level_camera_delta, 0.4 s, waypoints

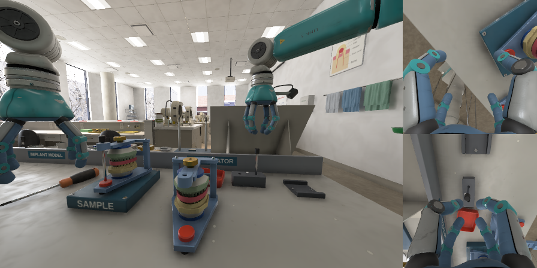R 174 31 404, -1 100 0, -78 0 -63, 32, tips 0 -23 124, 22 0 123, 0 22 123, -22 0 123. L -281 78 237, 1 100 0, -10 0 99, 96, tips 0 55 123, 54 0 123, 0 -54 123, -55 0 123. Base. Camera 207, 0 11 99, 100 0 0

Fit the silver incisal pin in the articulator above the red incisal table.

R500563505500500500501t500500500i500500500m500500501r500500500 L500500500500500500501t500500500i500500500m500500500r500500500 B500500500
